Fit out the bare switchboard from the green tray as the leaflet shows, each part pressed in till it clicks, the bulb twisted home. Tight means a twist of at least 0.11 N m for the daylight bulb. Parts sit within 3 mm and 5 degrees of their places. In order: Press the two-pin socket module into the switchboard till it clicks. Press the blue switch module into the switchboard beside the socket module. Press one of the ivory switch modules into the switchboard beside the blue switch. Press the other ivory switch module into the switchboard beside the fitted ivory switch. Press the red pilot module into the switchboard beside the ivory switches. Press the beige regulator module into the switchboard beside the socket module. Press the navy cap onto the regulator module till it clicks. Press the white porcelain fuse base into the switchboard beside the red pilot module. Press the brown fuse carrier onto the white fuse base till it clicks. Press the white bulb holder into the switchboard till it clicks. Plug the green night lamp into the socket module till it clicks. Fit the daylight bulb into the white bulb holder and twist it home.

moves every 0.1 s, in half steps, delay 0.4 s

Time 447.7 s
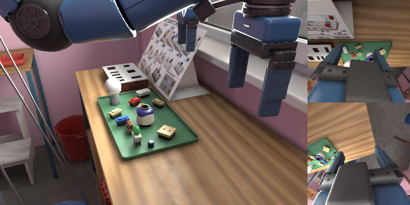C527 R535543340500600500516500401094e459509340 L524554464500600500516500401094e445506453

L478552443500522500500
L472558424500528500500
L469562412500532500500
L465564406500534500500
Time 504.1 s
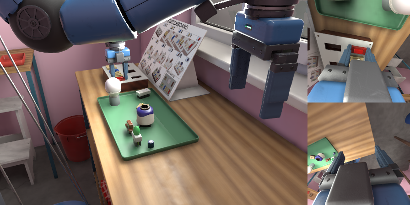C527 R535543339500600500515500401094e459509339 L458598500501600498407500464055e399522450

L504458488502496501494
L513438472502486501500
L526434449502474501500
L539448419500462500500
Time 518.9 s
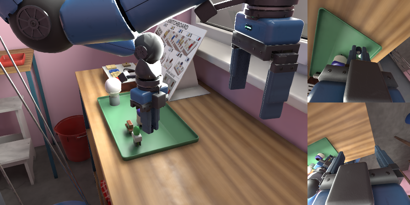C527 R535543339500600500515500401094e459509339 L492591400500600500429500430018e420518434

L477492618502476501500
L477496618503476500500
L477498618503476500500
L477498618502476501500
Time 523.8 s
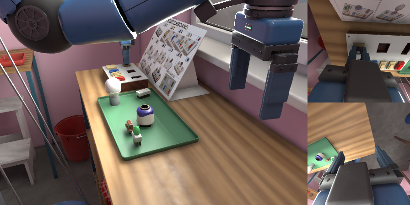C527 R535543339500600500515500401094e459509339 L461595547500600500522500402018e420510484

L499498502500500500512
hold
hold
hold
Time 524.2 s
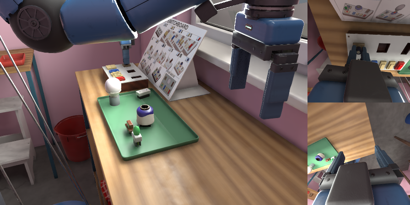C527 R535543339500600500515500401094e459509339 L461595547500600500522500402018e419510484

hold
hold
L501492498
L500476497
L506470475502496501512
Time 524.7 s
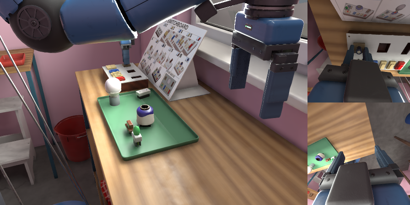C527 R535543339500600500515500401094e459509339 L461595547500600500522500402030e419510484

L519476439502490501500
L529484409500486500500
L533492392500484500500
L535500384500482500500
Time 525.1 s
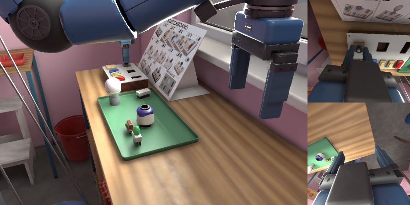C527 R535543339500600500515500401094e459509339 L461591546500600500522500403030e418512481

L537504380500480500500
L537506380500482500500
L538510383498482499500
L537514385498482499500
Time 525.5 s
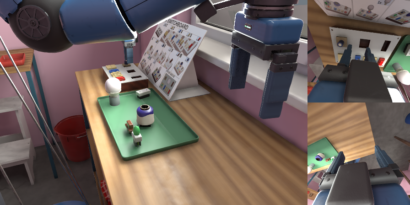C527 R535543339500600500515500401094e459509339 L468588526500600501533501406042e414518466

L534518388498482499500
L532524401498484499500
L525530421499488502500
L517532445499492502500
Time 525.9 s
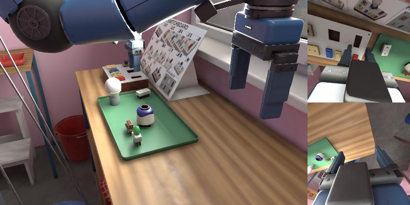C527 R535543339500600500515500401094e459509339 L477590500500600501546501411042e410520456

L510530470498496499500
L504522488
hold
hold
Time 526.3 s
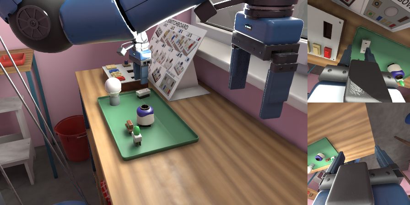C527 R535543339500600500515500401094e459509339 L483595480499600502555502417042e411521452

hold
L498510499500498500500
L500520500
L500520500
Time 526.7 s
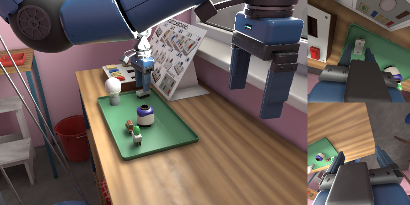C527 R535543339500600500515500401094e459509339 L484599478500600501556501417042e411520452

L500516500
L500510500
L500504500500500500460
L500502500500500500460
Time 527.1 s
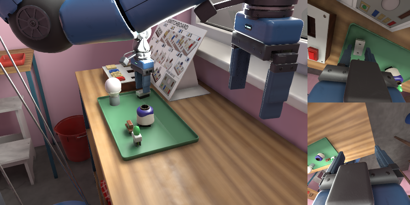C527 R535543339500600500515500401094e459509339 L484602477500600501557501418042e412520452

L500502500500500500460
L499500502500500500462
hold
L500500500
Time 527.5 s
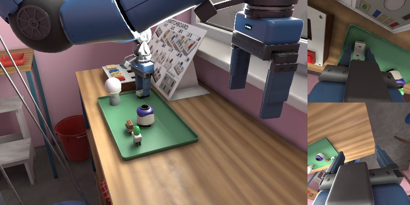C527 R535543339500600500515500401094e459509339 L484604477499600501557501418042e413520452

hold
hold
hold
L498488499
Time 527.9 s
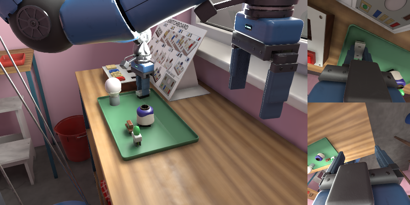C527 R535543339500600500515500401094e459509339 L484604478499600501557501418027e413520453

L499474502
L496460515500502500500
L490448533500508500500
L481452561500514500500
L476466585500518500500
L477478590500520500500
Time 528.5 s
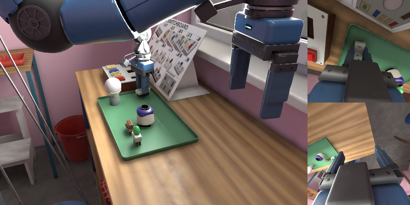C527 R535543339500600500515500401094e459509339 L484600478500600501557501418027e411520452

L478486586502518501500
L481496571502516501500
L486504555500512500500
L490510533500508500500
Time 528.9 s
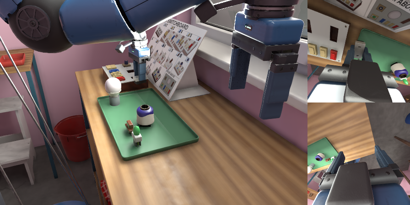C527 R535543339500600500515500401094e459509339 L480591493500600500547500412027e411520456

L495510516
L498508506
L499502502
hold
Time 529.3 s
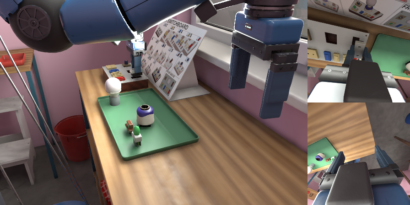C527 R535543339500600500515500401094e459509339 L476591507500600500537500407027e413519460

hold
hold
L500502500
L500506500
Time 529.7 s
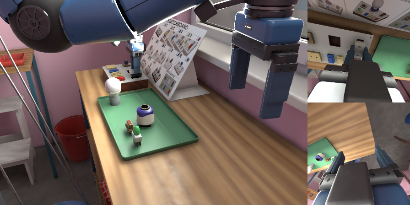C527 R535543339500600500515500401094e459509339 L476593509500600500536500407027e413519461

L501508498
L501508498
L500510500
L499510502
L500508500
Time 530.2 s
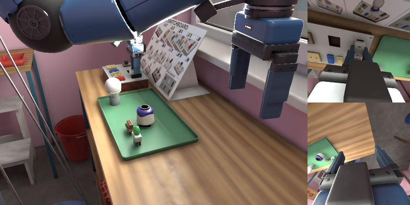C527 R535543339500600500515500401094e459509339 L476594508500600500536500407027e413519461

L498510499
L500512500
L500510500
L500508500
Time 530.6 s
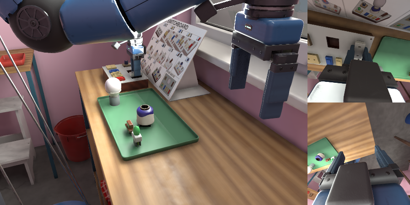C527 R535543339500600500515500401094e459509339 L476596508500600500536500407027e414519461

L498514499
L497518500
L497522500
L498528499
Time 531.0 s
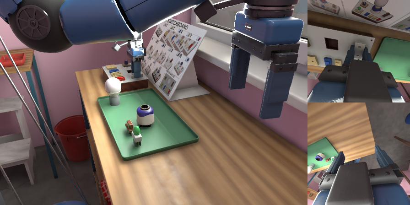C527 R535543339500600500515500401094e459509339 L476598508500600501536500407027e414519462

L502502504
L500502503
hold
L500502500500500500500
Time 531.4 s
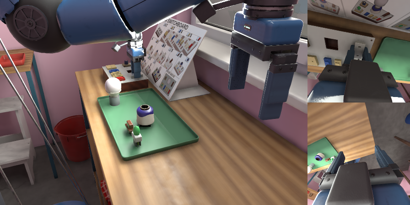C527 R534543338500600500515500401094e459509339 L476598508500600501536501407027e415518462

hold
hold
L497500500
L498498499
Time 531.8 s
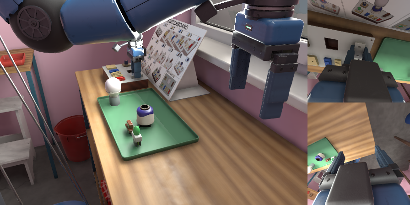C527 R535543339500600500515500401094e459509339 L476598509500600501536501407027e414519461

L498496499
hold
hold
L497496500500500500512
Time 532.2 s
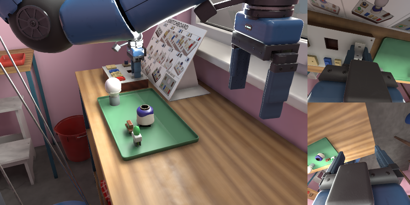C527 R535543339500600500515500401094e459509339 L476598509500600501536501407027e414519461

hold
hold
hold
L498498499
hold
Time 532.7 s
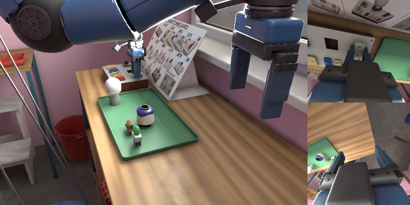C527 R535543339500600500515500401094e459509339 L476598508500600501536501407027e414519461

L501492498
L501478496500502500500
L501468476500512500486
L499466439500528500500
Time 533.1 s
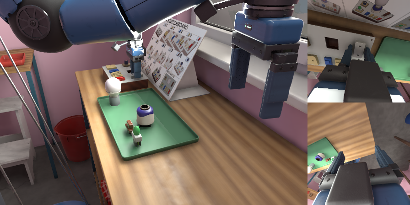C527 R535543339500600500515500401094e459509339 L475598508500600501536501407039e414519461

L497468408500542500500
L497472390499552502500
L498476383499558502500
L500480380497558500500
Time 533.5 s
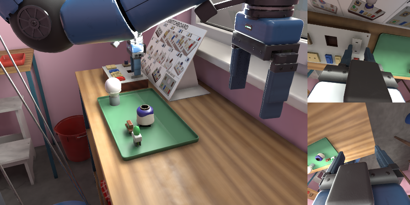C527 R535543339500600500515500401094e459509339 L476592502500600501526501404039e410520457

L500482380497558500500
L497484380497560500500
L497486378497560500500
L498488376497558500500
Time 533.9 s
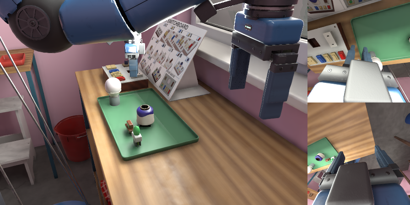C527 R535543339500600500515500401094e459509339 L476586477500600501485501401025e401522449

L500494377498558499500
L499500379498560499500
L499514382497558500500
L500530387499554502500
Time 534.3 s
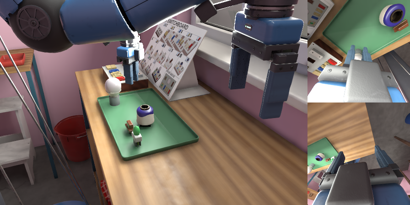C527 R535543339500600500515500401094e459509339 L476582450500600501443500418025e396522446

L500544407499544502500
L500554437497530500500
L501552466497518500500
L499540484498508499500
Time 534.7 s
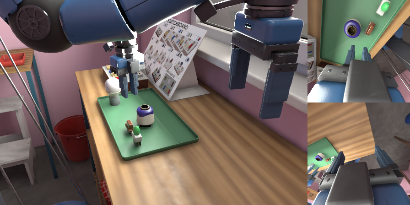C527 R535543339500600500515500401094e459509339 L475585424500600501414501450025e399522445

L499524494
hold
hold
L500500500
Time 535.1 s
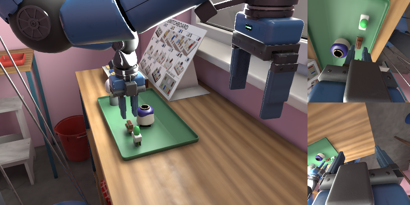C527 R535543339500600500515500401094e459509339 L476596415500600501407500464025e402522443

hold
L500506500
L500516500
L502522501
L502522501
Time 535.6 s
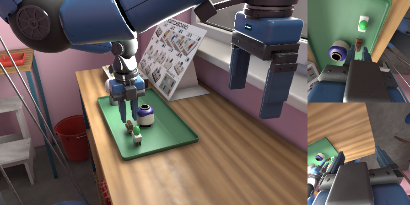C527 R535543339500600500515500401094e459509339 L476597415500600500407500464025e403522443

L500516500
L500508500
L500504500500502500475
hold
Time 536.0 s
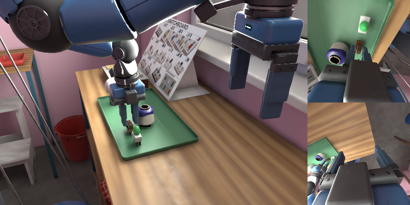C527 R535543339500600500515500401094e459509339 L476602415500600500407500464025e404522442

hold
L500500500
hold
hold
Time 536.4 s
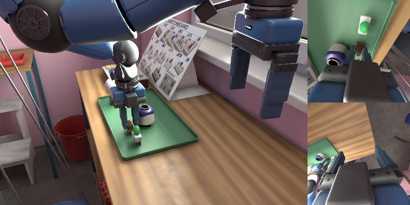C527 R535543339500600500515500401094e459509339 L476603415500600500407500465024e404522442

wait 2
L500484500
L499464502500498500500
L500438510500494500500
L500420527500488500500
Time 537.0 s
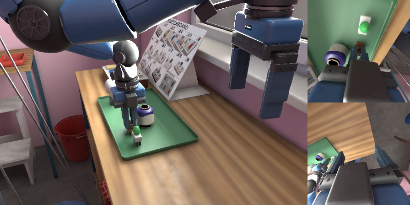C527 R535543339500600500515500401094e459509339 L476603415500600500407500465013e404522442

L500428563500470500500
L499446597500452500500
L499466617500444500500
L502482624502442501500
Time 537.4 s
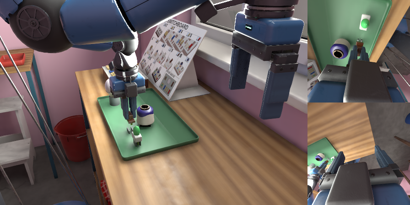C527 R535543339500600500515500401094e459509339 L476590418500600500408500460013e401522444

L502492624502440501500
L502496624502440501500
L500500626502440501500
L500504626503440500500
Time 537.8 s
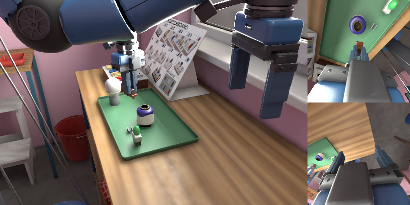C527 R535543339500600500515500401094e459509339 L476582442500600499431500428013e396522446

L500506626503438500500
L500506626502440501500
L500510623502442501500
L501514618503444500500
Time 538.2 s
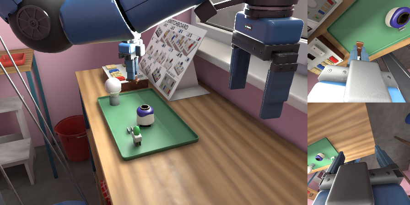C527 R535543339500600500515500401094e459509339 L476582469500600499470499404013e399522447

L500516600503450500500
L500516580502460501500
L500518553502474501500
L501516528501486498500
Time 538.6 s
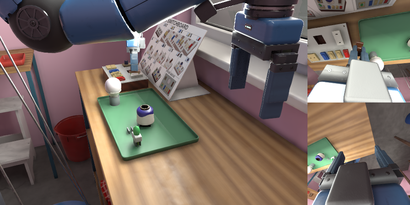C527 R535543339500600500515500401094e459509339 L476584496500600499514499401013e408521454

L499510512
L498502503500498500500
hold
hold
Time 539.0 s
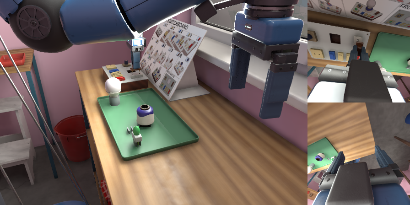C527 R535543339500600500515500401094e459509339 L476588508500600500535500406013e413519460

L500500500
L500502500
L500506500
L500508500
L500510500
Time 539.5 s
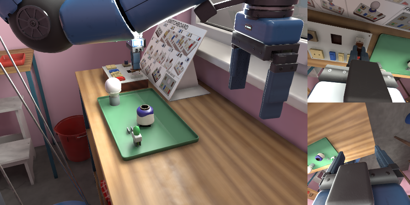C527 R535543339500600500515500401094e459509339 L476588509500600500536500407013e413519460

L500510500
L500510500
L500512500
L500516500
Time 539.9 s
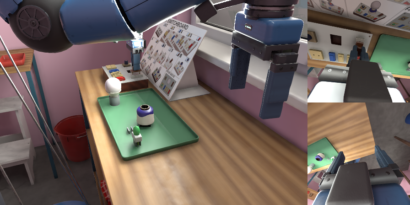C527 R535543339500600500515500401094e459509339 L476590509500600500536500407013e413519461

L500518500
L500520500
L500522500
L500522500
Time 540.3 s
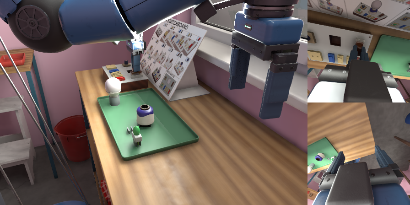C527 R535543339500600500515500401094e459509339 L476591509500600500536500407013e414519461

L500526500
L502502501
hold
L502502501
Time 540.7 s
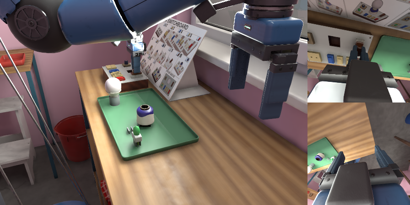C527 R534543339500600500515500401094e459509339 L476593509500600500536500407013e414519462

hold
hold
hold
L500498500
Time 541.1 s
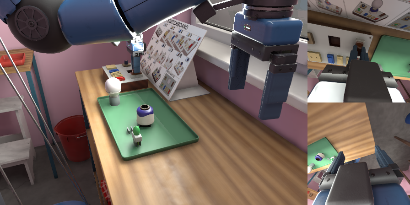C527 R535543339500600500515500401094e459509339 L476593509499600499536500407013e414519461

L500496500
hold
hold
hold
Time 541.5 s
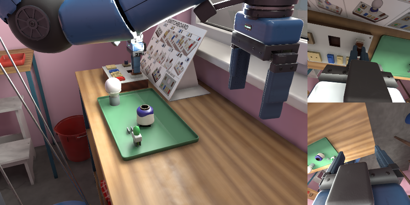C527 R535543339500600500515500401094e459509339 L476593509500600500536500407013e414519461

L500496500500500500512
hold
hold
hold
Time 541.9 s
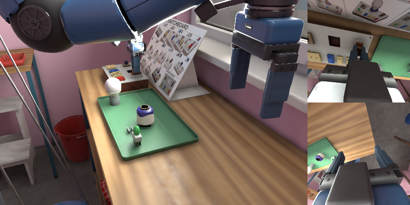C527 R535543339500600500515500401094e459509339 L476593509500600500536500407013e413519461

hold
hold
L500492500
L501478498
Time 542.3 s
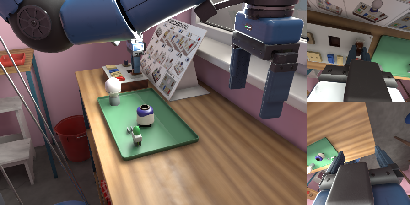C527 R535543339500600500515500401094e459509339 L476592509500600500536500407025e413519461

L501472478500498500540
L507474445500498500540
L511480413500498500540
L513484392500496500540
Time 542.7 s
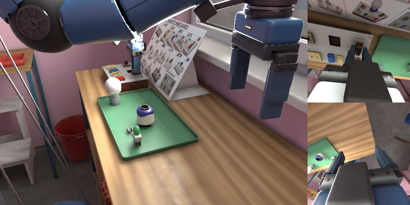C527 R535543339500600500515500401094e459509339 L476591509500600500536500407025e413519461

L514490385500494500533
L515496384500494500500
L517498385500496500500
L517498385498496499500
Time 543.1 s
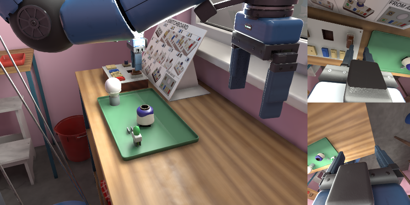C527 R535543339500600500515500401094e459509339 L478585494500600500538500407046e408521454

L515500384498496499500
L515502384498496499500
L517504385498494499500
L516506389
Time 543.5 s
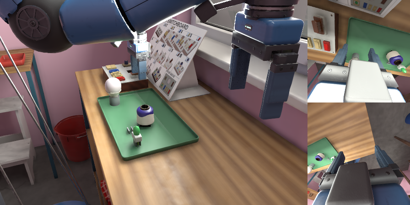C527 R535543339500600500515500401094e459509339 L482584469500600501541501409072e404522448

L515510401499496502500
L513514420
L509516444498498499500
L505518466
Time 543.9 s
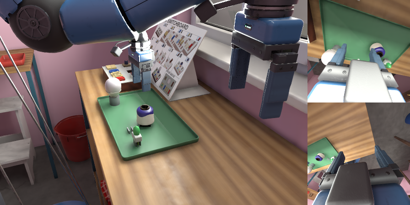C527 R535543339500600500515500401094e459509339 L485585443501600501545501411072e406522445

L502514484
hold
hold
L500500500
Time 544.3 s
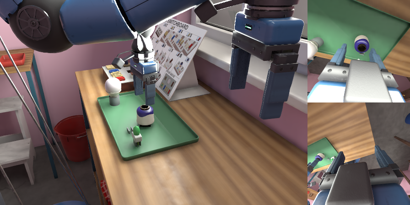C527 R535543339500600500515500401094e459509339 L488588427500600501546501411072e410521443

hold
L500506500
L500516500
L500530500
L500544500
